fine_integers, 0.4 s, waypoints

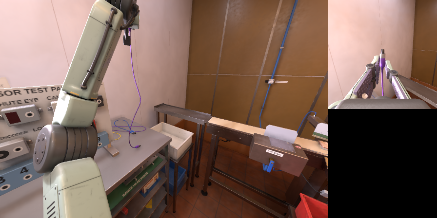R 816 -114 1535, 97 -21 9, -20 -98 -7, 13. Base. Head -22 19. Camera 242 -36 1354, 87 -36 -33, -38 -92 0
81645,-11374,153485,20382,-2906,22371,1332,0,0,0,-3914,3379

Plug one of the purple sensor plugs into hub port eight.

81679,-11209,155747,19175,-2563,23222,41,-1,0,1,-3914,3379
